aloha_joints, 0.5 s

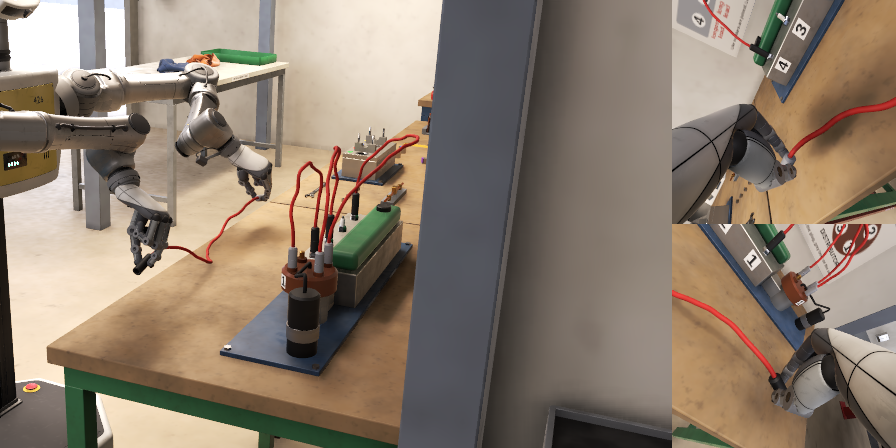R joints 86 58 -80 118 -128 91 -107, 576 -191 98, 4 -35 -94, 100 2 3, 3, tips 16 36 134, 17 64 135, 7 48 71, -11 45 62. L joints 55 83 -73 137 31 -87 71, 546 392 81, -1 45 -89, -100 -5 -2, 3, tips 16 -37 134, 17 -65 135, 7 -47 69, -11 -45 61. Torso joints 646. Base. Camera 1415 -1452 673, -31 90 -31, 94 35 6
[0.959, 1.445, -1.279, 2.398, 0.539, -1.514, 1.242, 0.03, 0.016, -0.037, 0.134, 0.017, -0.065, 0.135, 0.007, -0.047, 0.069, -0.011, -0.045, 0.061, 1.496, 1.010, -1.388, 2.064, -2.236, 1.581, -1.871, 0.03, 0.016, 0.036, 0.134, 0.017, 0.064, 0.135, 0.007, 0.048, 0.071, -0.011, 0.045, 0.062, 0.646, 0.000, 0.000, 0.000]

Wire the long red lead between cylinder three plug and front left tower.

[0.994, 1.625, -1.101, 2.331, 0.867, -1.179, 1.215, 0.00, 0.020, -0.069, 0.120, 0.022, -0.035, 0.121, 0.007, -0.048, 0.067, -0.011, -0.047, 0.060, 1.490, 0.967, -1.223, 1.932, -2.139, 1.428, -1.737, 0.00, 0.021, 0.074, 0.116, 0.024, 0.028, 0.115, 0.007, 0.048, 0.068, -0.011, 0.046, 0.060, 0.645, 0.000, 0.000, 0.000]
